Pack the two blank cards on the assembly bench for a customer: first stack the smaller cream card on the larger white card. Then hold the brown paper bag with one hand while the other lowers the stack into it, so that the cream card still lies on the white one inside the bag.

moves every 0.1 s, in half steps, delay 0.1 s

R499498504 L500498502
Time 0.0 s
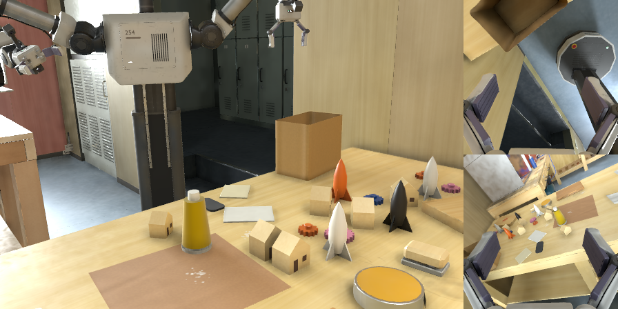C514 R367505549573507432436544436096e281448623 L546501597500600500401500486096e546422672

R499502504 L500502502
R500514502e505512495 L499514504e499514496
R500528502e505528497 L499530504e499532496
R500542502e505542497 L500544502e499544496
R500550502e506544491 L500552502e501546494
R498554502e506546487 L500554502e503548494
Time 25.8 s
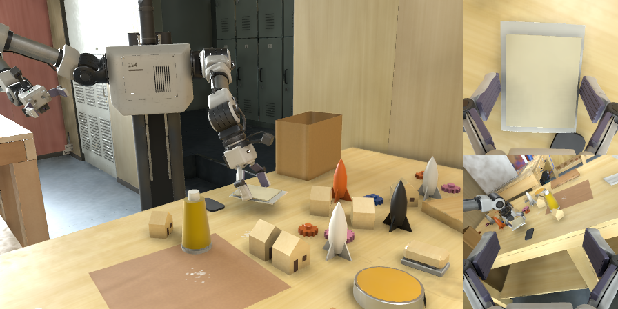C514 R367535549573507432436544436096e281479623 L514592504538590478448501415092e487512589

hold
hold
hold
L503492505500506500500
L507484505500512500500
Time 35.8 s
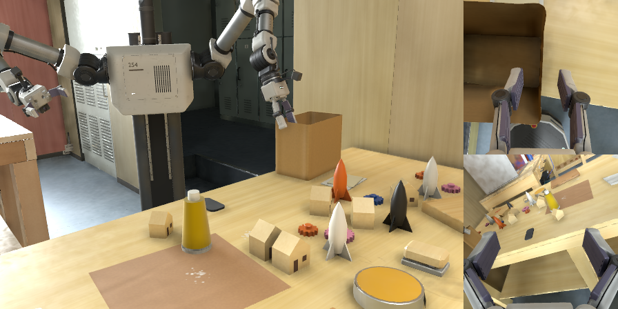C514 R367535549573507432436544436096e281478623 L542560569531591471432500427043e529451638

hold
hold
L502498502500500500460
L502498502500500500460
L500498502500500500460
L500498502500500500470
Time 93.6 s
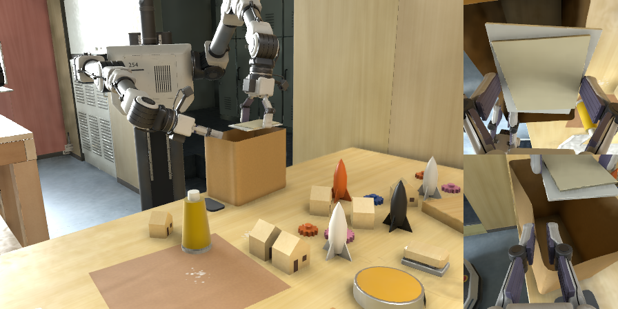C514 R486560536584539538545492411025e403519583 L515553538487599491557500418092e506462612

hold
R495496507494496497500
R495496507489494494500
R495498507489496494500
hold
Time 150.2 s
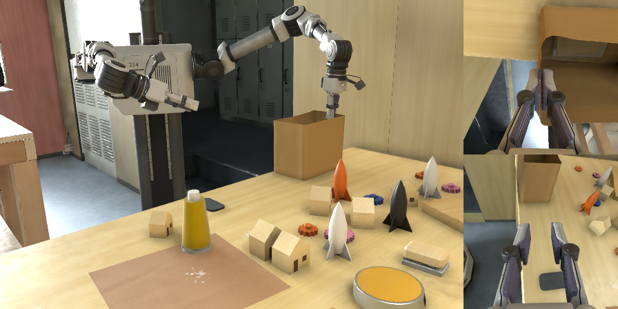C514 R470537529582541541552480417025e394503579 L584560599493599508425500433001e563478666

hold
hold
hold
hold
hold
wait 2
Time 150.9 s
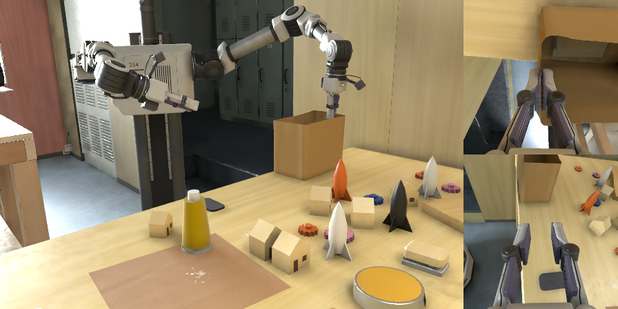C514 R470537529582541541552480417025e394503579 L584560599493599508425500433001e562478666

hold
hold
hold
hold
hold
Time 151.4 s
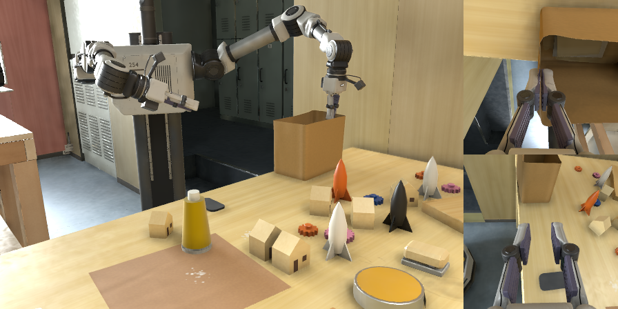C514 R470537529582541541552480417025e394503579 L584560599493599508425500433001e562478666

hold
hold
hold
hold
hold
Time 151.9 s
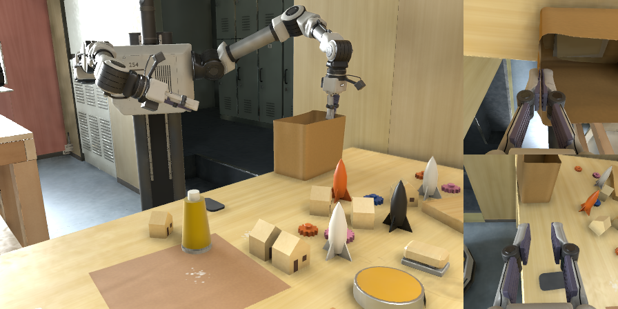C514 R470537529582541541552480417025e394503579 L584560599493599508426500433001e562478666

hold
hold
hold
hold
hold
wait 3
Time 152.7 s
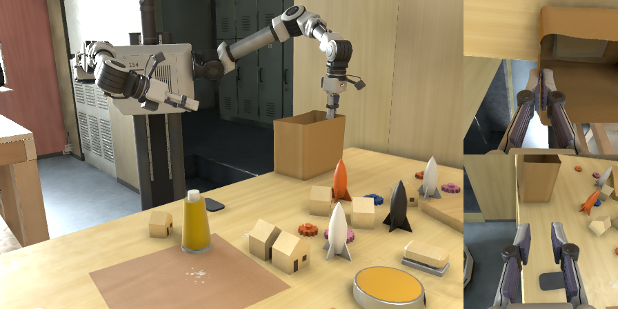C514 R470537529582541541552480417025e394503579 L584560599493599508426500433001e563478666

L495498503500500500539
hold
hold
hold
hold
hold
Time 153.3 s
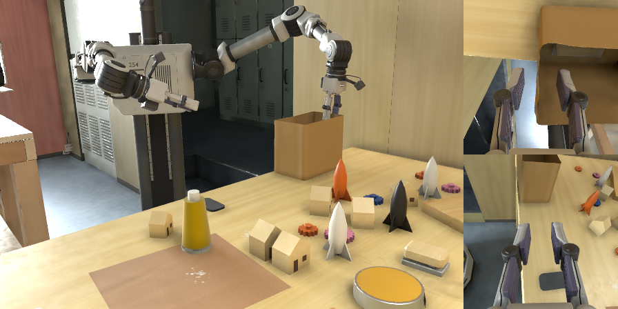C514 R470537529582541541552480417025e394503579 L584560599493599508426500433040e562478666

hold
L498484502
L498468502500500500504
L502444498
L505422497500500500514
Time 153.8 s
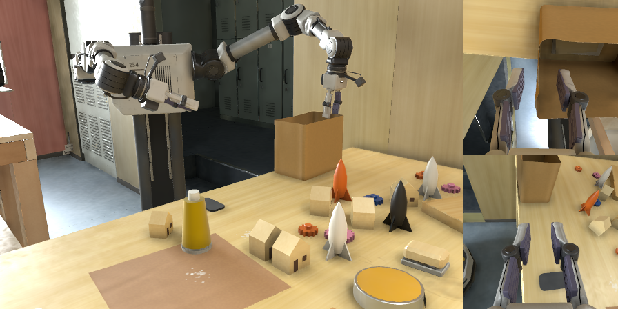C514 R470537529582541541552480417025e394503579 L584556599493599508426500433043e562477666

L515416486
L524420478500500500507
L527438474
L520460479
L510478490
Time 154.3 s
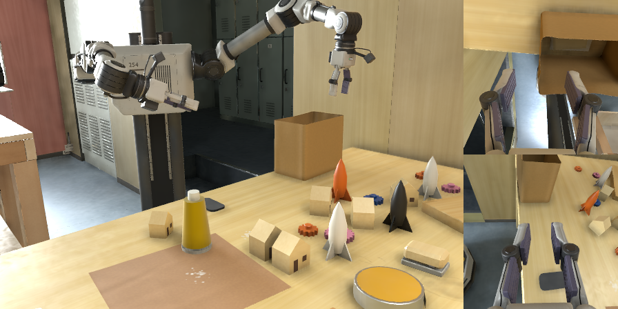C514 R470537529582541541552480417025e394503579 L590538594493599508426500433060e556469660

hold
hold
hold
hold
hold
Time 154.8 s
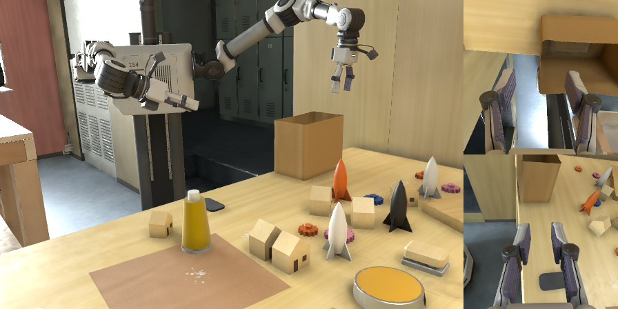C514 R470536529582541541552480417025e394503580 L591536593493599508426500433060e555469657

hold
hold
hold
hold
hold
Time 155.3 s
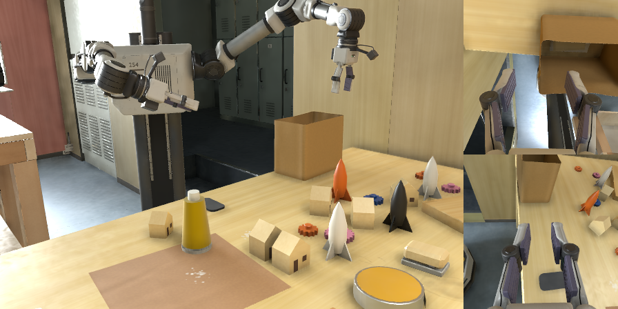C514 R470537529582541541552480417025e394503579 L591536593493599508426500433060e555469657

done
